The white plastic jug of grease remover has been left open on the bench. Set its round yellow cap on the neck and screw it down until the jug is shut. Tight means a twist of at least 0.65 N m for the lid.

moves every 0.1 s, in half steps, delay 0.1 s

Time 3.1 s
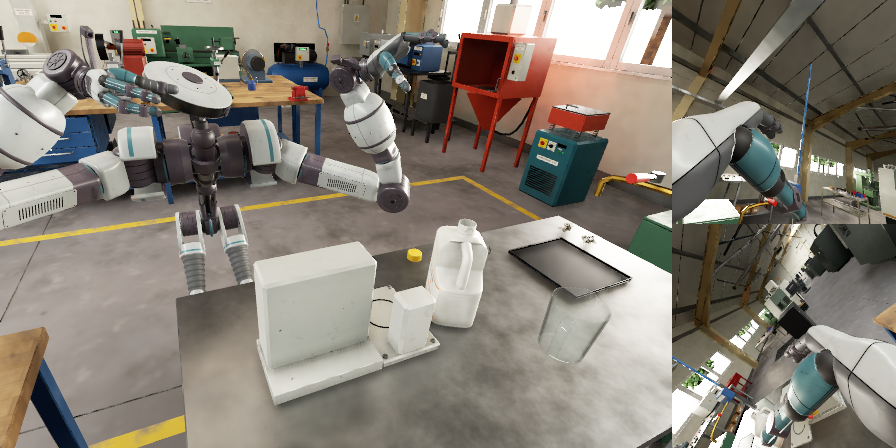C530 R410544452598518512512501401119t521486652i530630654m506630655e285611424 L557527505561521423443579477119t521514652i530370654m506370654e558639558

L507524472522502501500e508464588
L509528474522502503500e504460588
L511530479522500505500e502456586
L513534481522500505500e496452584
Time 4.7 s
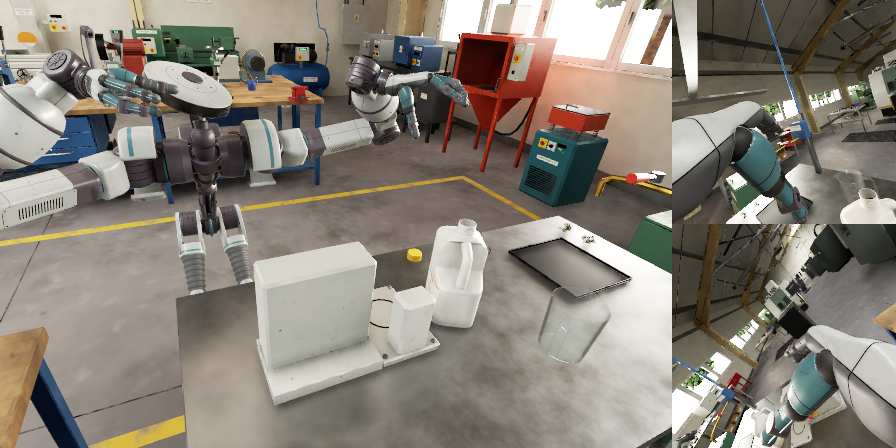C530 R410544452598518512512501401119t521486652i530630654m506630655e285611424 L570558498555571456426566514119t521514652i530370654m506370654e549597621

L519526521512490509500e470448537
L517526523509490510500e470452533
L515522523509490510500e470452531
L513522523508490508500e471456529
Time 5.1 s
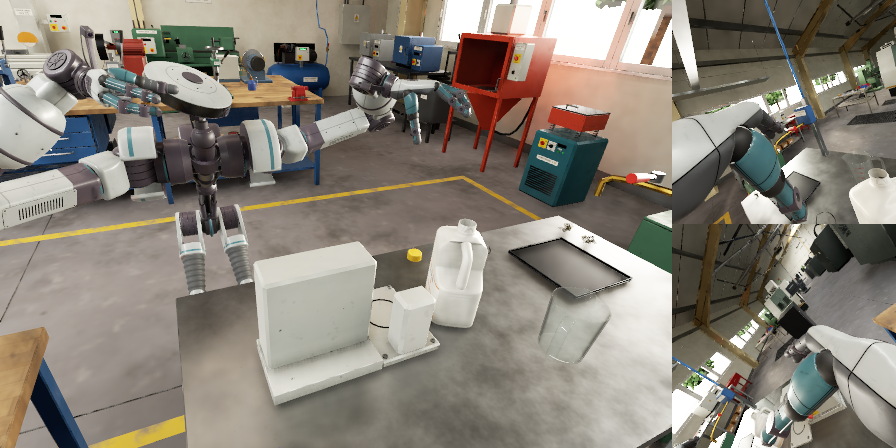C530 R410544452598518512512501401119t521486652i530630654m506630655e285611424 L574564503552578466420559513119t521514652i530370654m506370654e543587628

L513518521508490506500e473458523
L511516521506492506500e475466519
L509514518506492506500e477468517
L509512518506492506500e479470515
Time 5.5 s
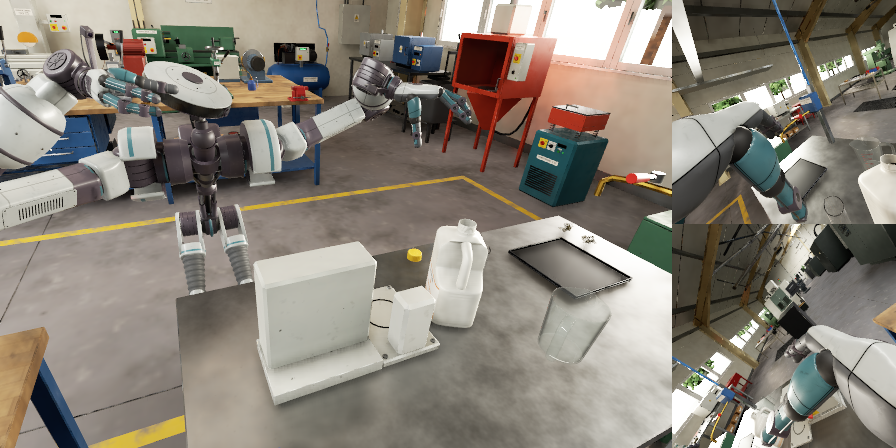C530 R410544452598518512512501401119t521486652i530630654m506630655e285611424 L576569507549583473416553511119t521514652i530370654m506370654e537578633

L507510516506494506500e481472511
L505508514504494504500e483478511
L505506512502494502500e486482509
L504506510502496502500e490486507
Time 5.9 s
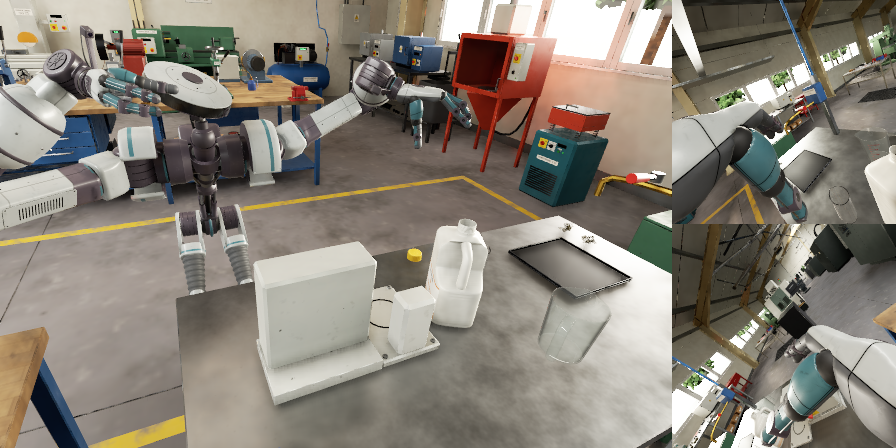C530 R410544452598518512512501401119t521486652i530630654m506630655e285611424 L578571511547586479414550508119t521514652i530370654m506370654e533572636

L504504508502498502500e492490506
L502502506502498502500e494492504
Le498496500
hold
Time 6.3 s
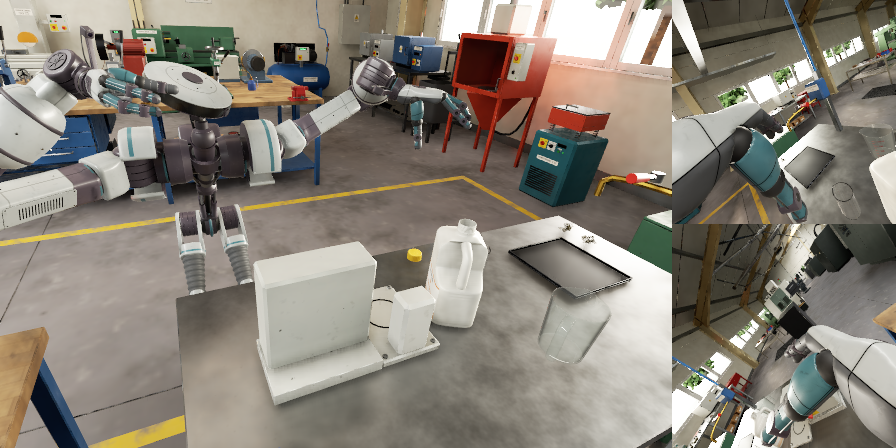C530 R410544452598518512512501401119t521486652i530630654m506630655e285611424 L578572513546587481413548507119t521514652i530370654m506370654e531570637

hold
hold
R514504503496500502500t500502501i500498501m500497500 L500508500t500498501i500502501m500503500
R532510506492498506500t500506501i500494501m500494500 L500518498500498502500t500494501i500506501m500506500
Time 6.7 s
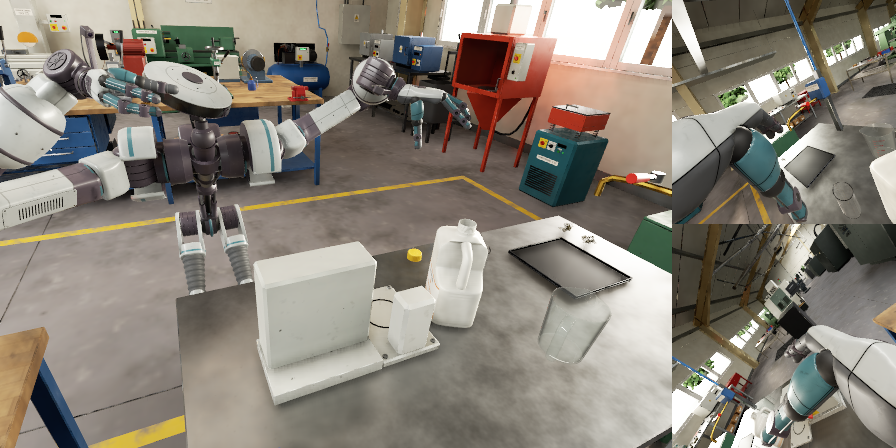C530 R410544452598518512512500401119t521486652i530630654m506630655e285611424 L578572513546587481413548507119t521513652i530370654m506370654e531570637

R560522509488496509500t500509501i500491501m500491500 L500534494502496506500t500491501i500509501m500509500
R584530510483496513500i500495500m500495500 L498548490502496510500t500490501i500510500m500511500
R600536511477496515500t500505500i500496500m500495500 L497564488503494512500t500490500i500510500m500511500
R603538513475494517500i500499500m500499500 L496572490503494512500t500489500i500510500m500511500
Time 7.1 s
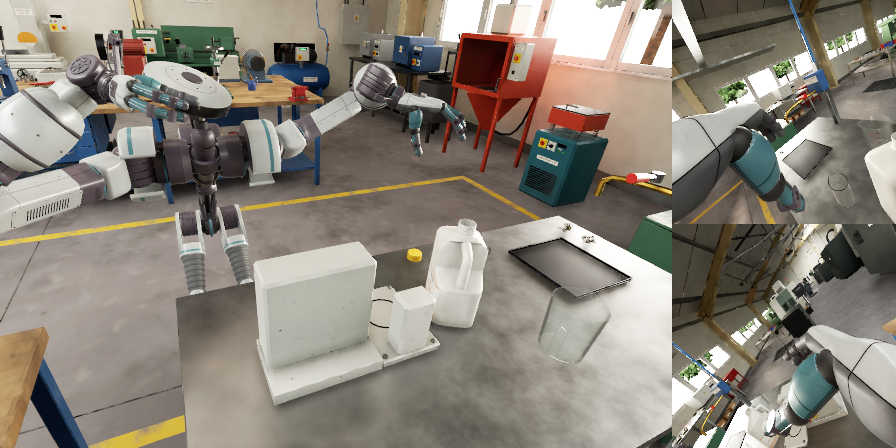C530 R424549454596527512515491402106t522495653i530621655m506622654e296609419 L578580512542589483410544505101t522503653i530382655m506381654e533571636

R601540513475494517500t500509501i500494501m500496500 L496576490503494512500t500489500i500510500m500511500
R602540511477496517500t500501500i500498500m500498500 L494576490503492514500t500497500i500502500m500502500e517510479
R602542509477496517500m500498500 L495576488503492514500t500489500i500507500m500504500
R602544507475494517500 L495576486503494514500t500499500i500501500
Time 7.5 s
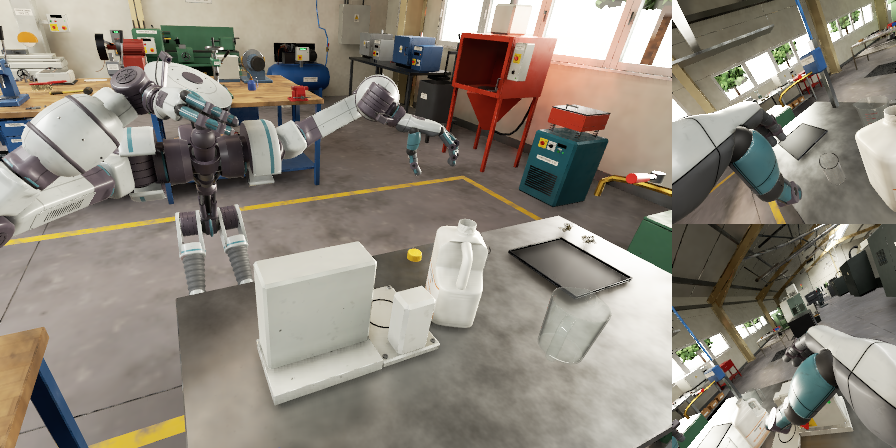C530 R446558457591541510521476405097t522501654i530617655m506619654e316604412 L576596510534593487406535501082t522493653i530391655m506390654e537574632

R602544507475494517500 L495576488503494514500t500498500m500502500
R602544505475494517500 L494574490503492514500t500489500i500508500m500506500
R600546505475496517500 L496572490503492514500t500499500i500501500m500501500
R598550501475496515500 L496574490503494512500t500492500i500506500m500504500
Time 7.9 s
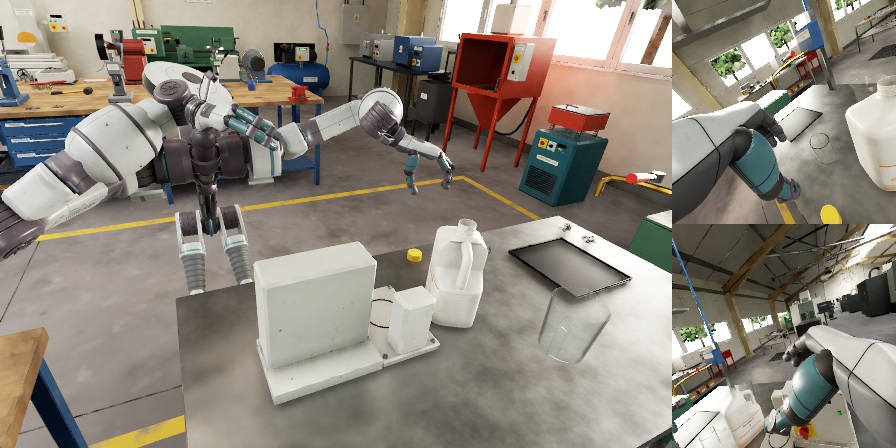C530 R467568458584554505529462412100t521498653i530618655m506619654e335602409 L575613507525596491403525497068t522485654i530397655m506395654e541578627

R598552499475494515500 L496574490503494512500t500506500i500496500m500499500
R598552497477494517500e568492501 L496572492503494512500m500499500
R596554493477494517500e566490505 L496570492503494512500
R595556491475494515500e566492509 L498568494503494512500
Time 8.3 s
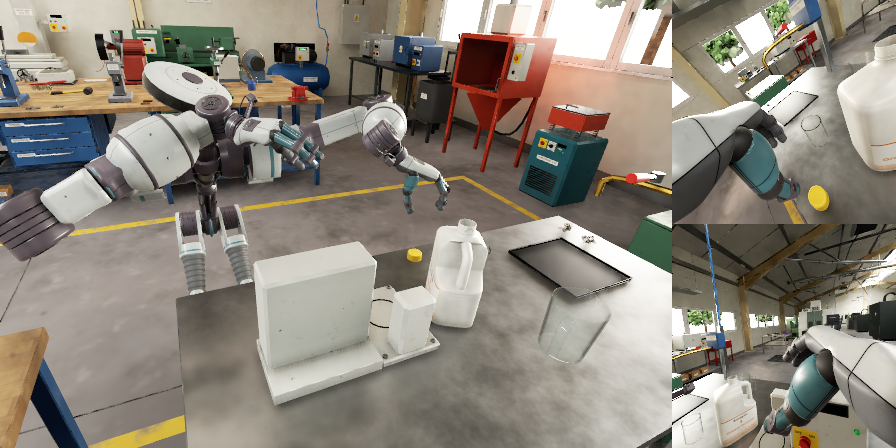C530 R488580457577564498538452421100t521498653i530618655m506619654e352599410 L574629505517598495402516493072t522488654i530395655m506395654e546584622

R593558489475496515500 L498570494503494512500
R591560486477496517500 L498568494503494512500
R591562484477494517500 L498568494503494512500
R591562482477494515500 L500564496501494512500
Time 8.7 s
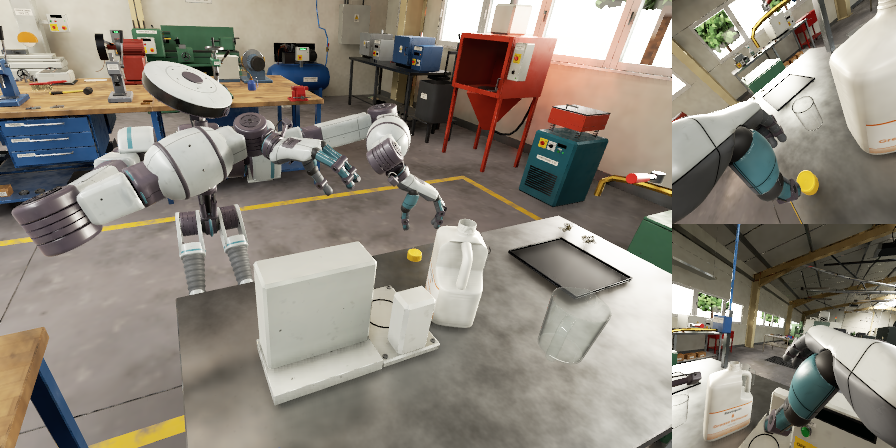C530 R507593455568572489548444432100t521498653i530618655m506619654e366598411 L573643504508600498401508488074t522489654i530394655m506395654e550591618

R589560482477494515500 L500558498502494510500
R587558484477494515500 L500546498502496508500
R583558484477496515500 L500532498502498506500
R583556484477496513500 L500518500
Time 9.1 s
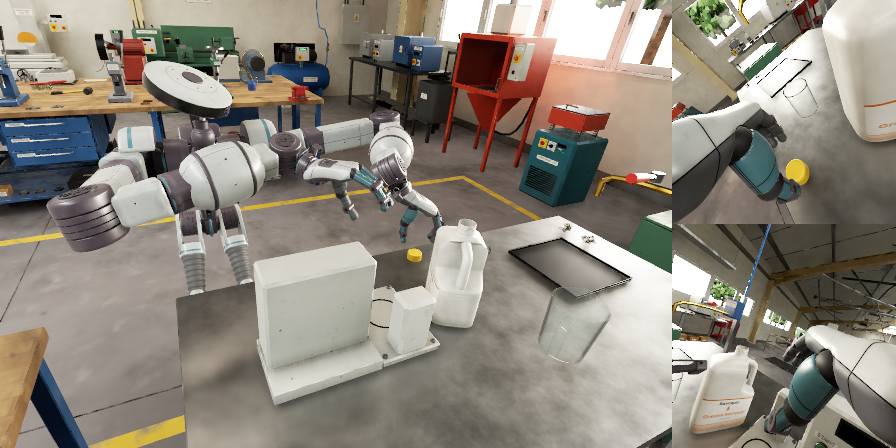C530 R526606451560577479558440445100t521498653i530618655m506619654e379597415 L573655503501600499401501485074t522489654i530394655m506394654e552597615

R577552484479494513500 L500508500
R569548485481496511500 L500502500500498500500
R551534488488498507500
R532522494492498506500
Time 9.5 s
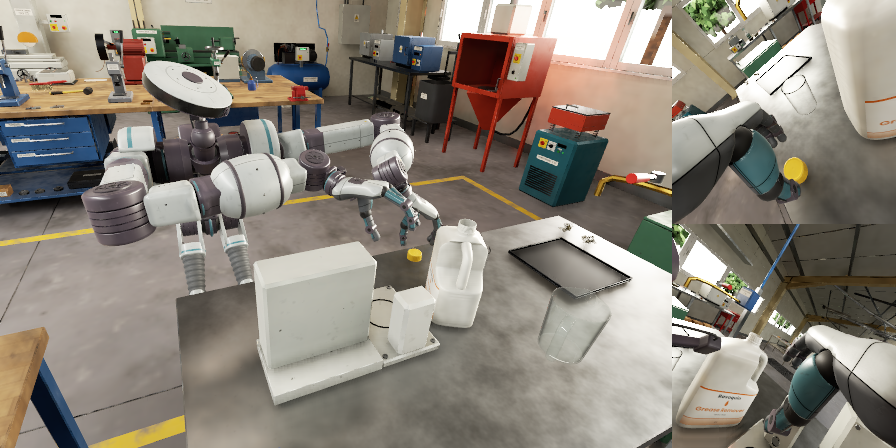C530 R542617448553579469565439456100t521498653i530618655m506619654e392596420 L573657503500600500401500484074t522489654i530394655m506394654e552599614

R514510495
L498498500
hold
hold
